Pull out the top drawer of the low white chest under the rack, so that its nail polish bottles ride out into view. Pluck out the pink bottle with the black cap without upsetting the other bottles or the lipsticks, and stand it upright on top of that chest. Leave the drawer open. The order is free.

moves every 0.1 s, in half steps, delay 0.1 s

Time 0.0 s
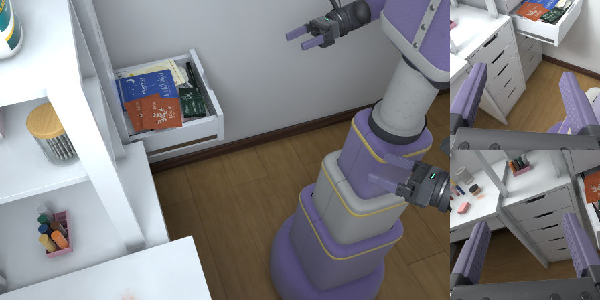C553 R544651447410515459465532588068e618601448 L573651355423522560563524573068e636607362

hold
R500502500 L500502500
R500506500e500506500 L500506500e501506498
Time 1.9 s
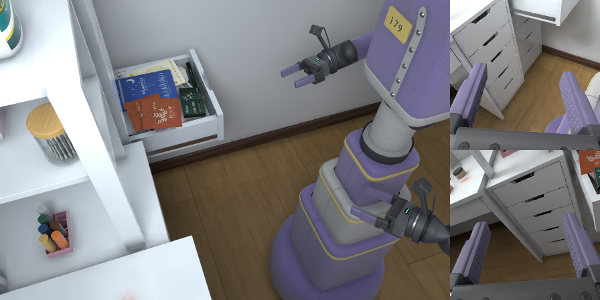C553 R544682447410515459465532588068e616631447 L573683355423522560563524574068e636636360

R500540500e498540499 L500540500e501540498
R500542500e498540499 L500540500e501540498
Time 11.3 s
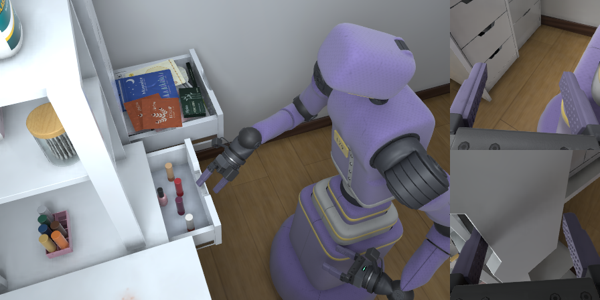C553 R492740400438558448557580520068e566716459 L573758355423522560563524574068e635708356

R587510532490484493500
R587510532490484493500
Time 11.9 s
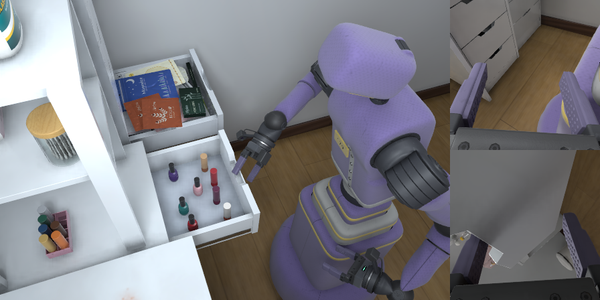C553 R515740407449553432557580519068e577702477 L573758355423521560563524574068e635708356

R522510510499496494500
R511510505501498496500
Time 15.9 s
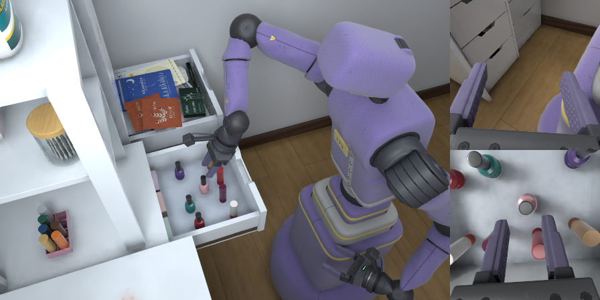C553 R489725403458589485467500594030e516646452 L573758355423522560563524574068e635708356

hold
hold
R500520500
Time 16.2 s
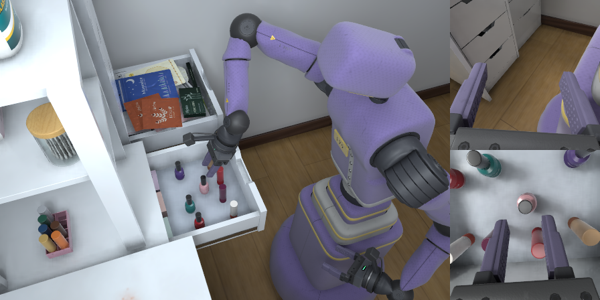C553 R489725404458589485467500594030e516646452 L573758355423522560563524574068e635708356

R497542501499500502500
R489548498
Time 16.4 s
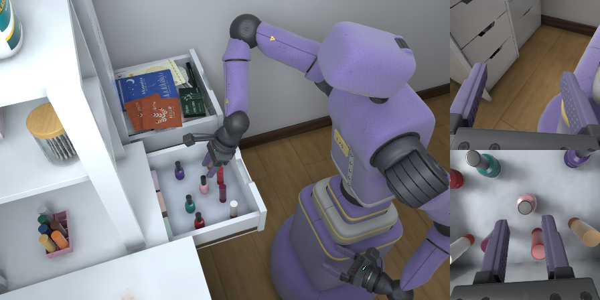C553 R488729404457589485467500594030e515649451 L573758355423522560563524574068e635708356

R484546494
R484536494
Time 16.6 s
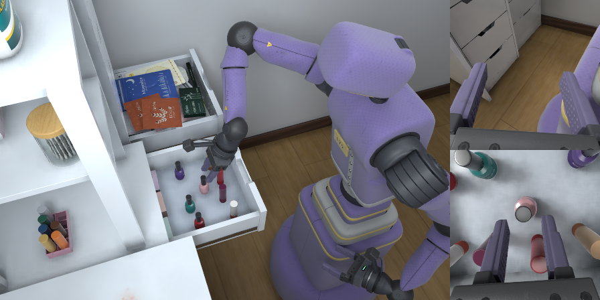C553 R487734403457589485467500594030e513653449 L573758355423522560563524574068e635708356

R488526497
hold
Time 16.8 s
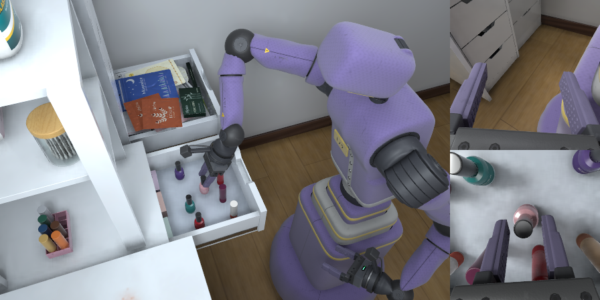C553 R485738403457589485467500594030e513656447 L573758355423522560563524574068e635708356

R500502500
hold
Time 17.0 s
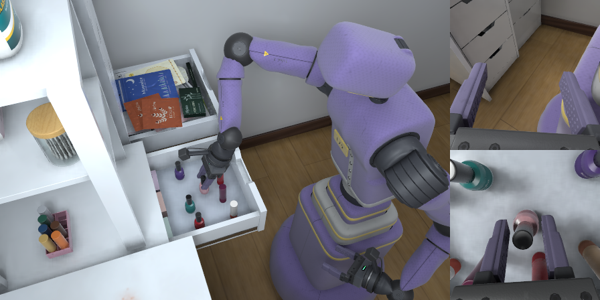C553 R484739402457589485467500594030e513656447 L573758355423522560563524574068e635708356

R502498501500500500470
hold
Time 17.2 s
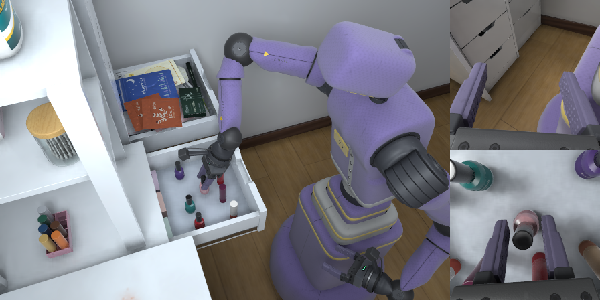C553 R484739402457589485467500594030e513656447 L573758355423522560563524574068e635708356

hold
hold
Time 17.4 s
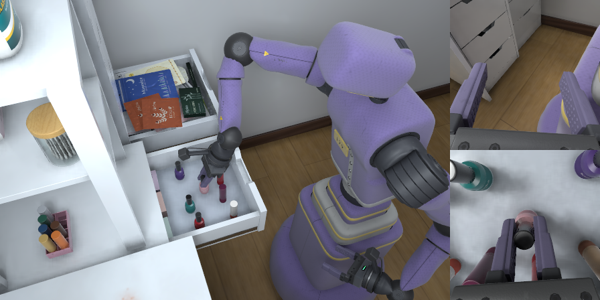C553 R484739402457589485467500594016e513656447 L573758355423522560563524574068e635708356

R503500499
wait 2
R502478501
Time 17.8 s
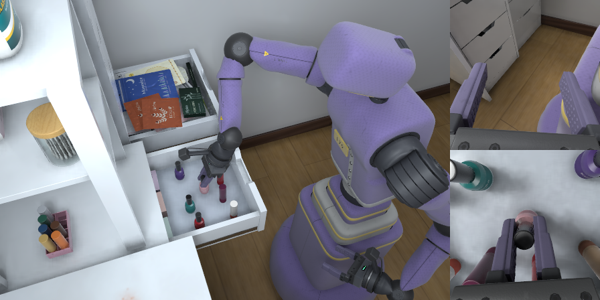C553 R484739402457589485467500594015e513656447 L573758355423522560563524574068e635708356

R502456501
R502434501e513456513
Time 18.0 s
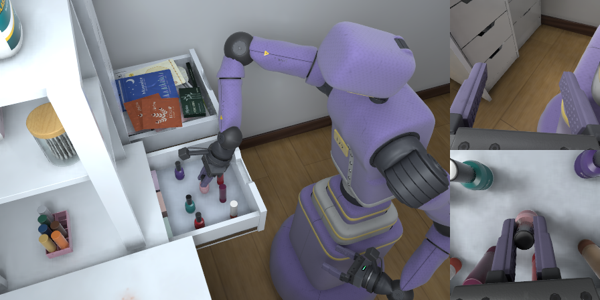C553 R484737402457589485467500594015e513654447 L573758355423522560563524574068e635708356

R503416499e519460529
R500406500e524452528
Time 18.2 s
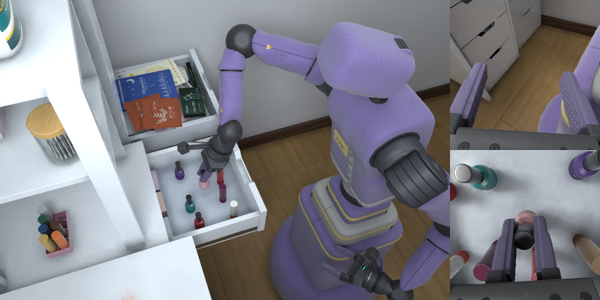C553 R484731402457589485467500594015e514649449 L573758355423522560564524573068e635708356

R493404500499498502500e525458527
R471412497501494503500e520472521
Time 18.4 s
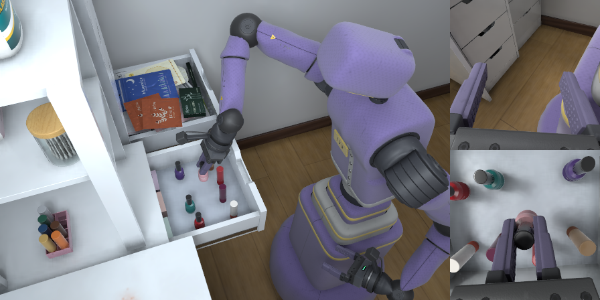C553 R484720403457589485467500594015e517644453 L573758355423522560563524574068e635708356

R446426498501492503500e509482504
R422454498498492503500e495500489
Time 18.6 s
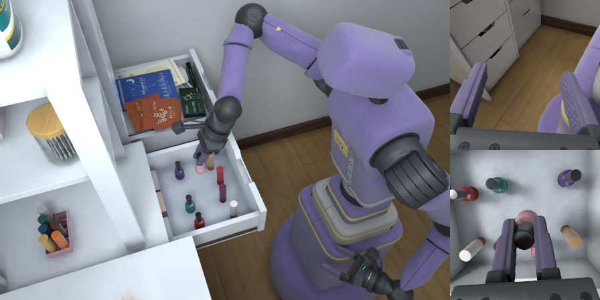C553 R482711402457589484465500594015e520641456 L573758355423522560563524574068e635708356

R410480497498490503500
R407494498499490504500
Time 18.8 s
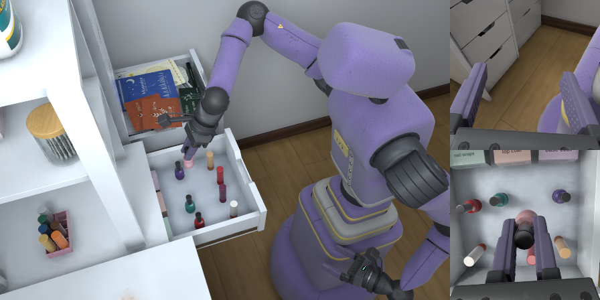C553 R473705402457588482462500592015e519640455 L573758355423522560563524574068e635708356

R413498497498490506500
R433498499498492506500
